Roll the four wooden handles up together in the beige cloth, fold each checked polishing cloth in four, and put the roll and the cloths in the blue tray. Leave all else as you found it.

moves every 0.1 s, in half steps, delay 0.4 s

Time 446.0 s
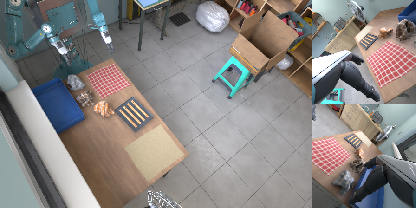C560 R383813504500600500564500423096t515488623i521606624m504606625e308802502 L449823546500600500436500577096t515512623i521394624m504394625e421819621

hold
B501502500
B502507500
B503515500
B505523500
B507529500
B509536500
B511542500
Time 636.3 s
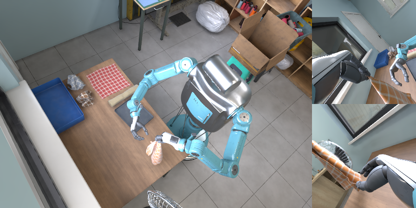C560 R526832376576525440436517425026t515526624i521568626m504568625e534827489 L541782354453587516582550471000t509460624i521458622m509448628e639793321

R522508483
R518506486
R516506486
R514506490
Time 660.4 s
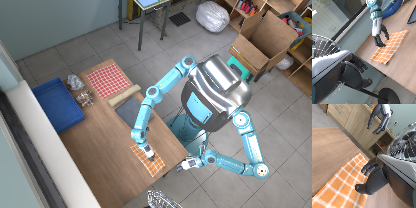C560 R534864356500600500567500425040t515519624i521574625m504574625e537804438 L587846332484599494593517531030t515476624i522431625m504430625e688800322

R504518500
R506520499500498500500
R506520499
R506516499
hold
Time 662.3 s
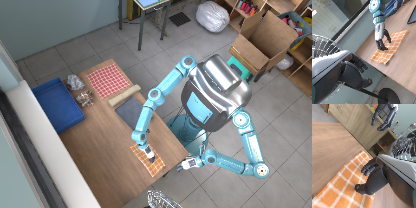C560 R535871356500600500567500426040t515518624i521573625m504574625e541806435 L587846332484599494593517531030t515476624i522431625m504430625e688800322

R500508500500498500500t500507499i500495500m500495500
Rt500508499
R501506503i500495500m500495500
R501506503502500501500t500505500i500495500m500495500
Rt500504500i500495500m500495500
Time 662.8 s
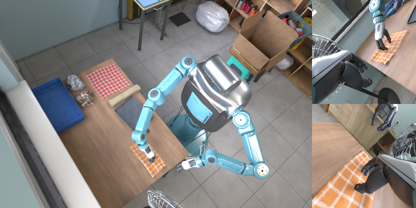C560 R535871356500600500568500427036t515521625i521572626m504572625e541806435 L587846332484599494593517531030t515476624i522431625m504430625e688800322

Rt500504500i500494500m500495500
R498508503t500505500i500494500m500495500
Rt500505500i500494500m500495500
Rt500504500i500494500m500495500
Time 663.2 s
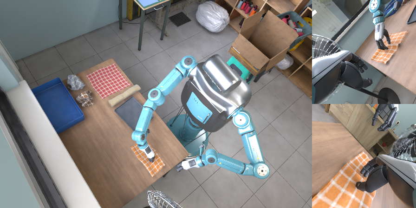C560 R536871356499600500568501427025t515527624i521567626m504566625e541806435 L587846332484599494593517531030t515476624i522431625m504430625e688800322

Rt500505500i500494500m500495500
Rt500505500i500494500m500495500
Rt500505500i500493500m500495500
R498508503t500506500i500493500m500495500
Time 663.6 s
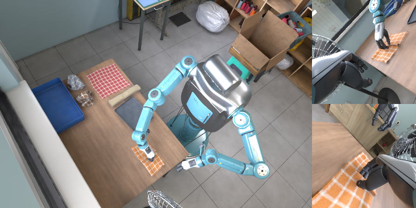C560 R536871356500600500568500427014t515531625i521561626m504560625e541806435 L587846332484599494593517531030t515476624i522431625m504430625e688800322

Rt500507500i500492499m500495500
R498508503t500508499i500492498m500494500
R498508503t500503499m500494500
R498508503t501512497i499493498m500497498
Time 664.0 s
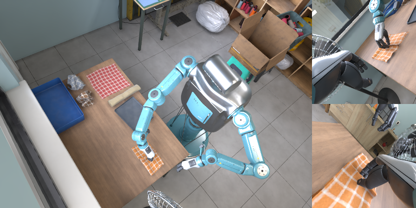C560 R536871356500600500568500427005t515535625i521555627m504555626e541806435 L587846332484599494593517531030t515476624i522431625m504430625e688800322

Rt502523492i498487495m500494496
Rt503532487i498482491m501492494
Rt503533486i498480491m501490495
hold
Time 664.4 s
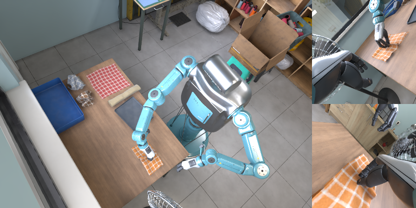C560 R536871355499600500568501427001t515534626i521550626m504552626e541806435 L587846332484599494593517531030t515476624i522431625m504430625e688800322

R499508502500500500500
hold
hold
R501500503
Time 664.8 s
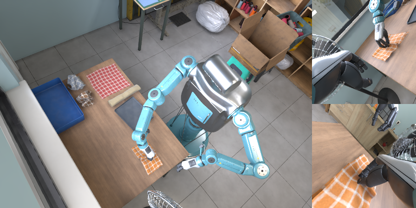C560 R535871356499600500568501427000t515536626i521550625m505552626e541806435 L587846332484599494593517531030t515476624i522431625m504430625e688800322

R501492503
R501484503
R499478502
R499472502
R502470501
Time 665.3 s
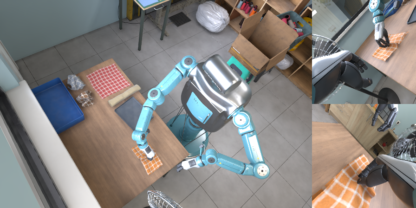C560 R535870356499600500568501427000t515537626i521550625m505551625e540806436 L587846332484599494593517531030t515476624i522431625m504430625e688800322

R500468500501500498500
R500468500
R500470500
R502476501
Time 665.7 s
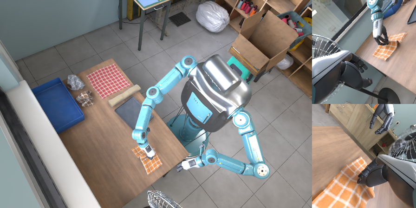C560 R535864356499600500568501427000t515537626i521550625m505551625e537805438 L587846332484599494593517531030t515476624i522431625m504430625e688800322

R500478500
R500482500
R500490500
hold
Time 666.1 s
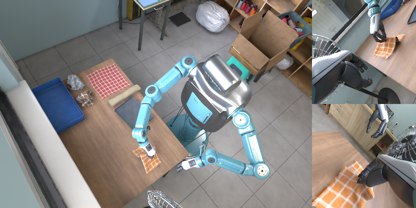C560 R536858356500600501568501427000t515537626i521550625m505551625e535802439 L587846332484599494593517531030t515476624i522431625m504430625e688800322

R500500500
hold
R500498500498502499500
R500490500
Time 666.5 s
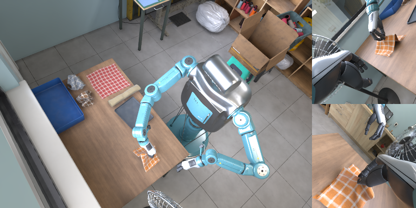C560 R535856356500600501568501427000t515537626i521550625m505551625e535801440 L587846332484599494593517531030t515476624i522431625m504430625e688800322

R500484500500502500500
R500476500500502500500
R499472502500504500500
R499468502
R499464502500504500500
R499462502500504500500e486480508
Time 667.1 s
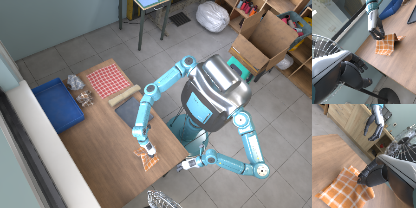C560 R536853356500600500567500426000t515537626i521550625m505551625e533800441 L587846332484599494593517531030t515476624i522431625m504430625e688800322

R499464502501504498500e488476509
R500466500499504497500e490482505
R500470500500504500500e494488506
R499474502
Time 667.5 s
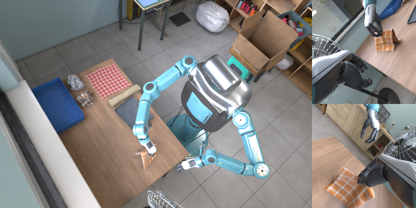C560 R535846357500600500565500424000t515537626i521550625m505551625e531797443 L587846332484599494593517531030t515476624i522431625m504430625e688800322

R499478502500502500500
R500488500
R500496500
hold
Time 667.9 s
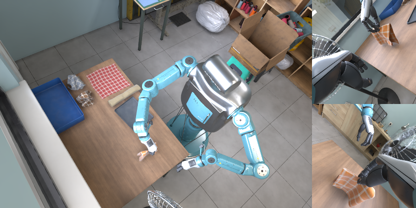C560 R535839357500600500562500422000t515537626i521550625m505551625e529794443 L587846332484599494593517531030t515476624i522431625m504430625e688800322

hold
hold
hold
hold
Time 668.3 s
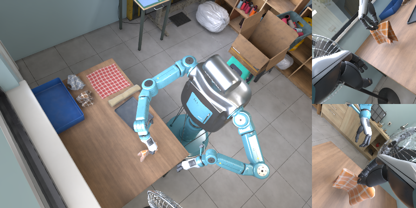C560 R535836357501600500562500421000t515537626i521550625m505551625e529793444 L587846332484599494593517531030t515476624i522431625m504430625e688800322

hold
hold
hold
hold
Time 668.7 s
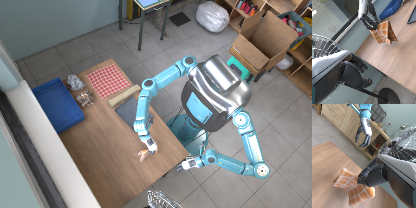C560 R535837357501600500562500421000t515537626i521550625m505551625e529793444 L587846332484599494593517531030t515476624i522431625m504430625e688800322

hold
hold
hold
hold
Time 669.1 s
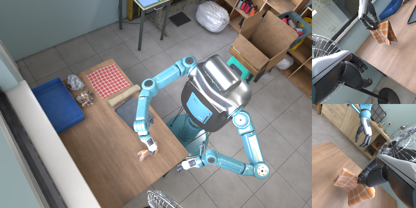C560 R535837357501600500562500421000t515537626i521550625m505551625e529793444 L587846332484599494593517531030t515476624i522431625m504430625e688800322

hold
hold
hold
hold
